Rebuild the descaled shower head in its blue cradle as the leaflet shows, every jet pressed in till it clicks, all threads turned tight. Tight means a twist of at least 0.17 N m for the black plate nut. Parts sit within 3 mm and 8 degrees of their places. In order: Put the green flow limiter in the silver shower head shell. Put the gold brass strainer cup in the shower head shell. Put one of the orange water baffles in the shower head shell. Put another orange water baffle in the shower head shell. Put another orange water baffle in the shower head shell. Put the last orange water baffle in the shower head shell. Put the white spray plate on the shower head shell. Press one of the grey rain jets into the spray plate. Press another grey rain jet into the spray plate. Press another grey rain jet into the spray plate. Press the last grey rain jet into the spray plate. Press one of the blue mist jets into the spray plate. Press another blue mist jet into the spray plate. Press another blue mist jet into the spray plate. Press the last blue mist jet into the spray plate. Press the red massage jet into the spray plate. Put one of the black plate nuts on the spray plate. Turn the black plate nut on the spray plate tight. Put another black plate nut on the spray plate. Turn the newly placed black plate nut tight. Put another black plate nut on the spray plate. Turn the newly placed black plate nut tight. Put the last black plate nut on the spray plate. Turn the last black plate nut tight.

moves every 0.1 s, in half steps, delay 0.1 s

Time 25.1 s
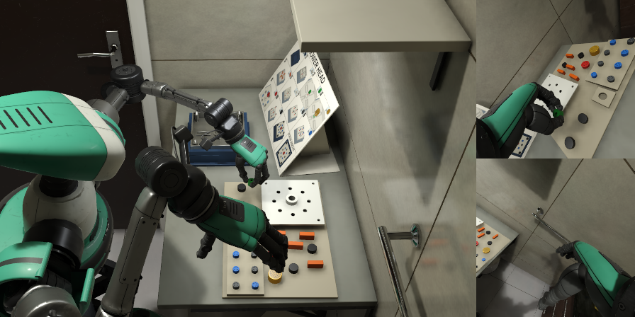C543 R500670375500600501600500502096t515488623i521606624m504606625r487607622l472604602e444689333 L507766512503600499410503544011t516467624i524444625m506439625r490457556l478458551e411721570

L460494605500476503500e412416496
L461496605500476500500
L462496604500476500500
L460498603502478501500
L460500603502478501500
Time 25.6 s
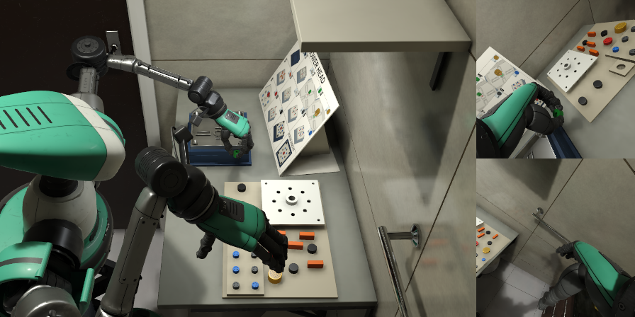C543 R500670375500600501600500502096t515488623i521606624m504606625r487607622l472604602e444689333 L497764540503600499403503523011t516467624i524444625m506439625r490457556l478458551e390702566

L460502603502478501500
L464504598500478500500t500486496m500510496
L468506588500480500500
L472512573502484501500
L479516556502488501500
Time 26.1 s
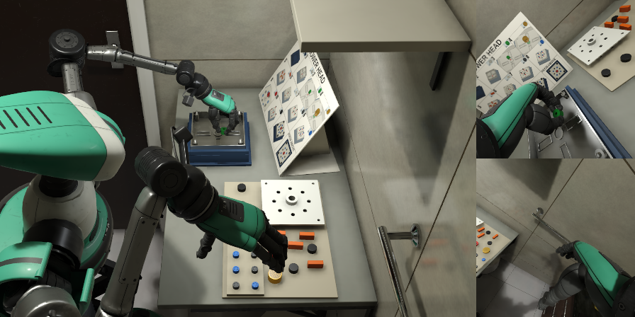C543 R500670375500600501600500502096t515488623i521606624m504606625r487607622l472604602e444689333 L487766565503600499400503504011t516467624i524444625m506439625r490457556l478458551e380698562

L486522538500490500500
L492522519
L496518507
L500510500
L498504499502500501500
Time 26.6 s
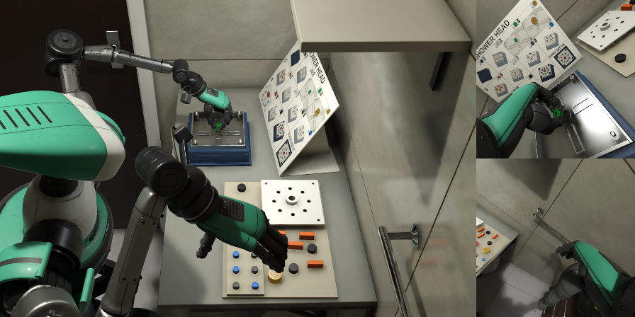C543 R500670375500600501600500501096t515488623i521606624m504606625r487607622l472604602e444689333 L485771572503600499400503498011t516467624i524444625m506439625r490457556l478458551e380698562

hold
L500498500
hold
hold
Li499504499m500511495
hold
